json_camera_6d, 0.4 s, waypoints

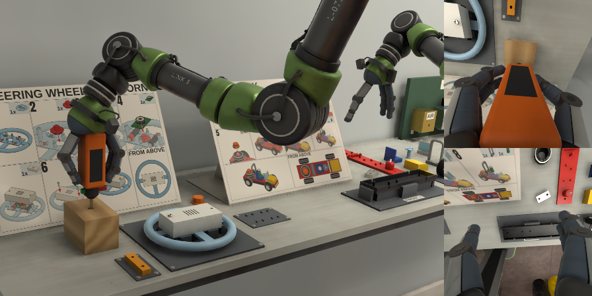R 383 -88 1552, -15 91 39, 81 -11 58, 126, tips 0 -75 146, 12 74 147, -12 74 147. L -250 52 1140, -6 96 28, -81 12 -57, 43, tips 0 31 145, 12 -29 147, -12 -29 147. Base. Camera 524, 7 -96 -28
{"right": {"position": [0.383, -0.088, 1.552], "rotation": [-0.568, -0.407, 0.715, 0.808, -0.114, 0.578], "gripper": 0.126, "thumb": [0.000, -0.075, 0.146], "index": [0.012, 0.074, 0.147], "middle": [-0.012, 0.074, 0.147]}, "left": {"position": [-0.250, 0.052, 1.140], "rotation": [0.580, 0.262, -0.771, -0.812, 0.116, -0.572], "gripper": 0.043, "thumb": [0.000, 0.031, 0.145], "index": [0.012, -0.029, 0.147], "middle": [-0.012, -0.029, 0.147]}, "base": [0.000, 0.000, 0.000]}

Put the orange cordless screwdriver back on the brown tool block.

{"right": {"position": [0.383, -0.088, 1.552], "rotation": [-0.568, -0.408, 0.715, 0.808, -0.112, 0.578], "gripper": 0.126, "thumb": [0.000, -0.075, 0.146], "index": [0.012, 0.074, 0.147], "middle": [-0.012, 0.074, 0.147]}, "left": {"position": [-0.250, 0.052, 1.139], "rotation": [0.581, 0.262, -0.771, -0.812, 0.117, -0.572], "gripper": 0.054, "thumb": [0.000, 0.036, 0.146], "index": [0.012, -0.035, 0.147], "middle": [-0.012, -0.035, 0.147]}, "base": [0.000, 0.000, 0.000]}
